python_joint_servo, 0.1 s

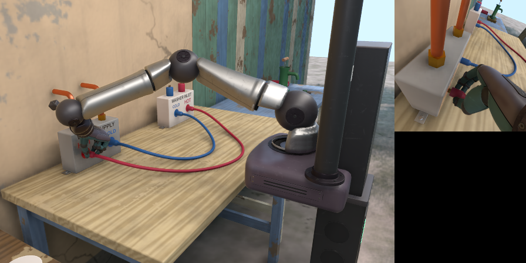R joints -13 72 49 53 -86 95 154, 676 212 68, 34 -4 -94, -2 -100 4, 15, tips 14 33 124, 22 63 125, 3 63 125, -10 43 56, -22 41 51. Torso joints 679. Base. Camera -169 921 521, 49 -81 -34, -86 -52 0
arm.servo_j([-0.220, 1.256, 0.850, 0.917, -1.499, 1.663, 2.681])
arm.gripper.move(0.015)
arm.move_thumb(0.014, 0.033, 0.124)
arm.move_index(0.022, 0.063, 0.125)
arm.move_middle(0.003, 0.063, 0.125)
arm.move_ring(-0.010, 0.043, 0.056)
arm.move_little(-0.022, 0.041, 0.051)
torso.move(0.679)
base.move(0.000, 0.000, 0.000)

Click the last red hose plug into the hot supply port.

arm.servo_j([-0.232, 1.269, 0.844, 0.874, -1.502, 1.660, 2.655])
arm.gripper.move(0.000)
arm.move_thumb(0.021, 0.069, 0.107)
arm.move_index(0.020, 0.042, 0.117)
arm.move_middle(0.005, 0.044, 0.115)
arm.move_little(-0.021, 0.041, 0.051)
